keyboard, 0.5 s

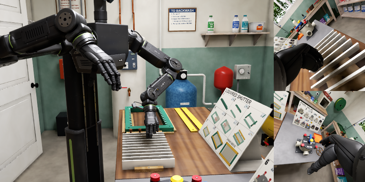R -97 126 668, 0 100 0, 86 0 -50, 81, tips 13 -10 103, 18 89 104, 3 90 105, -11 90 102, -24 88 86. L 48 453 1050, 0 100 -3, -6 3 100, 0, tips 14 -37 100, 19 -46 103, 5 -47 102, -8 -34 53, -18 -33 48. Base. Camera 539, 0 21 98, 100 2 0

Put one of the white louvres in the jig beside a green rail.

L> a6 r2 s104 k4 l1 z15 thumb -3 20 7 index 1 -11 3 middle 1 -10 4 ring 0 0 2 little 0 0 2
